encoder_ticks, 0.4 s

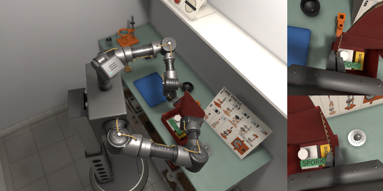R joints 77 23 -101 102 -57 -37 -43, 563 -98 162, 45 19 -88, 38 -93 0, 2. L joints 94 9 -119 113 -74 -28 29, 504 127 195, 39 10 -91, 25 -97 0, 2. Torso joints 922. Base. Camera 107 -714 1531, 11 57 -81, 98 -19 0
2928,2315,902,3209,1402,1623,1557,2,3122,2155,695,3334,1212,1728,2377,2,922,0,0,2048

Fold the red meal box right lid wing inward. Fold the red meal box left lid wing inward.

2879,2311,875,3263,1460,1436,1630,0,3129,2112,645,3365,1254,1678,2478,16,923,0,0,2048
